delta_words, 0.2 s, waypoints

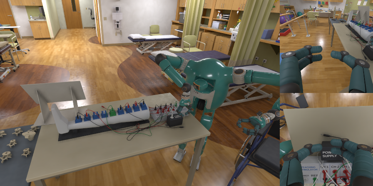R 365 779 1039, 5 99 -12, -94 1 -34, 19, tips 0 -18 129, 12 18 131, -12 18 130. L 624 659 751, -93 28 -26, -26 1 96, 19, tips 0 19 130, 12 -17 130, -12 -17 130. Base. Camera 912, 1 49 87, 100 -2 0

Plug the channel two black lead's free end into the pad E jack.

R right 24 down 50 away 18 tipaway 8 cw 1 tipleft 2 open 1t500499501i500501500m500500500 L left 1 away 1 tipaway 0 close 1t500501500i500500500m500500500 B500500500
